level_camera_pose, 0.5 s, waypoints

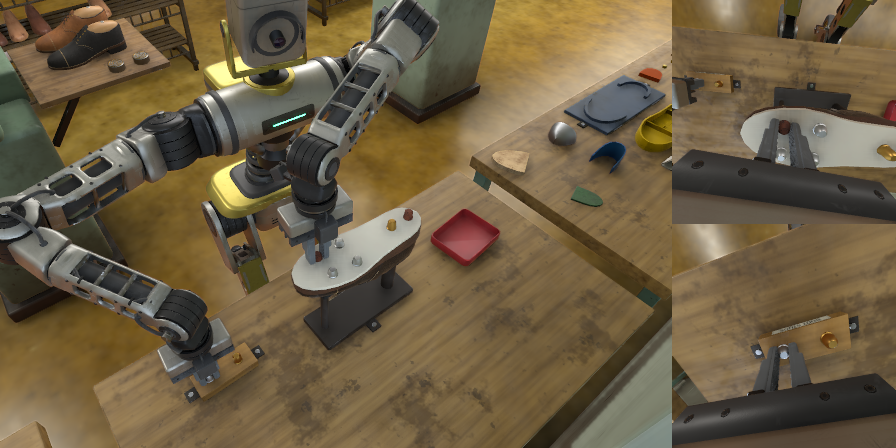R -229 828 375, 0 100 0, 83 0 56, 15. L -29 642 511, 0 100 0, 87 0 50, 16. Base. Camera 862, 0 74 67, 100 -1 0
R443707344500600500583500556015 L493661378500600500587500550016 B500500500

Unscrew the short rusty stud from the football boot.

R443707344500600500583500556000 L493660378500600500484500599000
